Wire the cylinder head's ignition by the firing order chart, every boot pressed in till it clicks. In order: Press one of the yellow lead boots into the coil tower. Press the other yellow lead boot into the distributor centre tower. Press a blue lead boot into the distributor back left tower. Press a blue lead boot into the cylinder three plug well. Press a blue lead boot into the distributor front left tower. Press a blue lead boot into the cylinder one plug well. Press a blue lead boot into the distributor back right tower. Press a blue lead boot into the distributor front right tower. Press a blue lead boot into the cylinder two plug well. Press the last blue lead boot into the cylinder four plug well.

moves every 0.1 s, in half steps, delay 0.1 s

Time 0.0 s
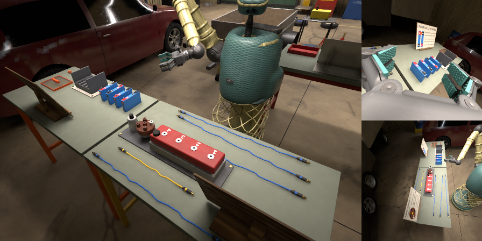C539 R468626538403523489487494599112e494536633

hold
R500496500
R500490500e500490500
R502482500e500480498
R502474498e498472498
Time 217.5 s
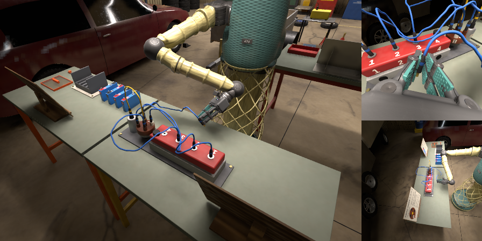C539 R523665453423542452462530588014e463595520

R423496537504490535500e499416492
R424496531502490534500e508420485
R421498521502488536500e507438491
R422500513502488534500e504456497
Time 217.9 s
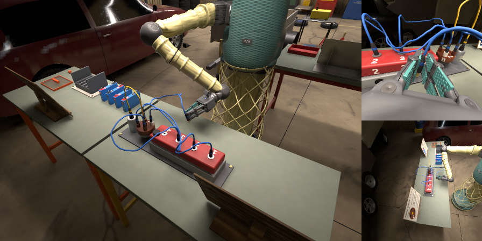C539 R506664461419521445447517583014e463576519

R426502499503490529500e502470500
R433504486501492524500e502478498
R447504473500496516500e502486498
R458502461501498508500e502486498
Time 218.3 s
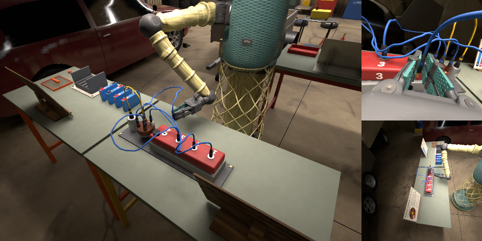C539 R489665462422503438438503578014e463569519

R469500454
R478498451
R484500452
R487498454
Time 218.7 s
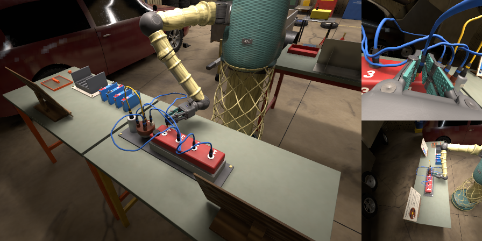C539 R482665452422500438438500578014e464567518

R492498463
R495498471
R496498481
R497498488
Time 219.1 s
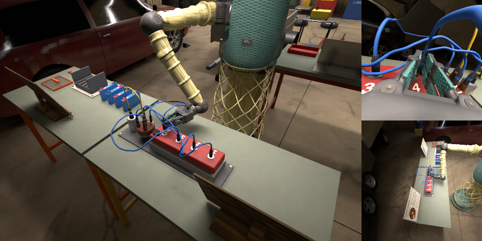C539 R479665444422500438438500578014e465567517

R499500492
R501500494
hold
hold
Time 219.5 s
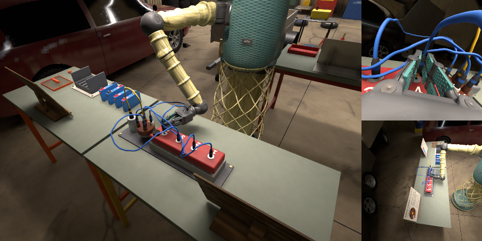C539 R479665442422500437437500578014e465567517

hold
hold
hold
hold
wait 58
